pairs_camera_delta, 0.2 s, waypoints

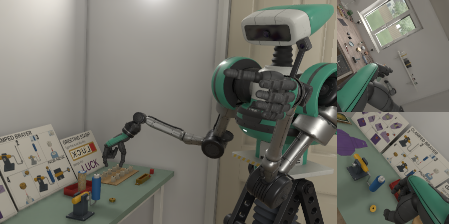R -229 218 1758, -4 99 11, -100 -3 -7, 26, tips 15 18 124, 15 75 126, 6 43 74, -10 40 66, -21 40 59. L 136 -56 738, -90 -14 -41, -36 -29 89, 96, tips 15 12 123, 21 -106 124, 4 -106 125, -13 -107 122, -28 -104 102. Base. Camera 658, 5 -99 -15

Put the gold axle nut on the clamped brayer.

R: position x=+1 y=-1 z=+1 rotation rx=+1.7 ry=-6.0 rz=+0.2 grip=-1 thumb thumb_x=+0 thumb_y=+0 thumb_z=+0 index index_x=+0 index_y=+0 index_z=+0 middle middle_x=+0 middle_y=+0 middle_z=+0 ring ring_x=+0 ring_y=-1 ring_z=+0 little little_x=+0 little_y=+0 little_z=+0 | L: position x=+0 y=+0 z=+0 | base forward=+0 left=+0 turn_left=+0.0
